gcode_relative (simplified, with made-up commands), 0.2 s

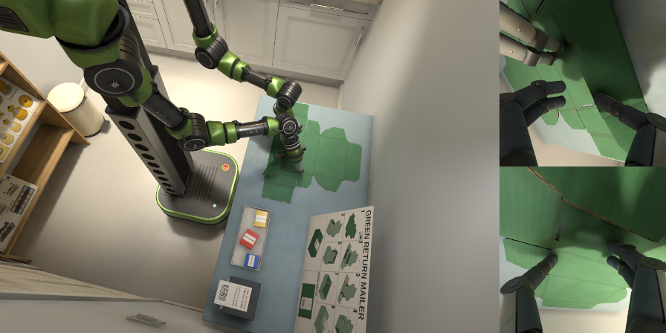R 557 -42 921, 21 15 -97, -48 88 4, 73, tips 0 -46 146, 12 43 147, -12 44 147. L 503 76 944, 39 -25 -89, -74 49 -46, 36, tips 0 23 125, 12 -30 131, -12 -30 131. Base. Camera 475 -634 2105, -8 40 -91, 97 22 1

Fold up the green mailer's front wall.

T1 G91 G1 X0.0 Y0.0 Z0.0 A0.0 B0.0 C0.0 S69.4
T2 G91 G1 X0.0 Y0.0 Z0.0 A0.0 B0.0 C0.0 S61.1
T2 M100 (thumb) 0.0 1.9 -0.7
